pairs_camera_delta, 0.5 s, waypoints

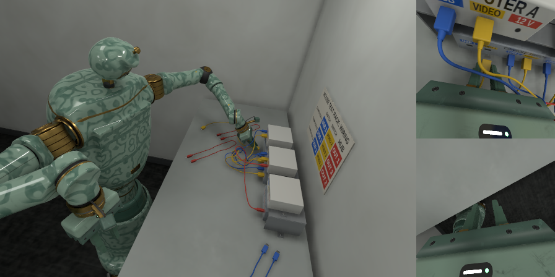R -241 245 547, 8 84 53, -46 51 -73, 30. L 254 42 1226, 57 73 39, -20 58 -79, 20. Base. Camera 793, 7 -79 -60

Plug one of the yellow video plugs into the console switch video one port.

R: position x=+0 y=-1 z=+0 | L: position x=+2 y=+0 z=+1 rotation rx=+0.1 ry=-0.1 rz=-0.4 grip=-20 | base forward=+0 left=+0 turn_left=+0.0
